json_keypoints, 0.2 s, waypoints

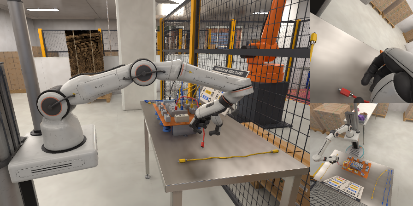R 709 -59 953, 16 18 -97, -76 65 0, 16, tips 24 40 155, 24 94 156, 9 62 105, -14 57 94, -30 56 85. Base. Camera 201 -783 1368, 30 91 -28, 95 -32 -1
{"arm": {"points": [690.5, -80.8, 1069.4, 723.2, -70.4, 952.9, 695.3, -46.9, 952.9], "thumb": [24.1, 40.2, 155.0], "index": [24.3, 94.0, 156.5], "middle": [8.7, 61.9, 105.5], "ring": [-14.1, 57.5, 93.8], "little": [-30.2, 55.9, 84.7]}, "base": [0.0, 0.0, 0.000]}

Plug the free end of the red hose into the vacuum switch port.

{"arm": {"points": [691.7, -79.5, 1065.0, 724.9, -69.7, 948.6, 696.9, -46.2, 948.3], "thumb": [23.3, 39.4, 155.1], "index": [23.7, 93.8, 156.3], "middle": [8.6, 62.3, 105.1], "ring": [-14.1, 57.6, 93.3], "little": [-30.6, 56.1, 84.4]}, "base": [-0.1, 0.0, 0.000]}
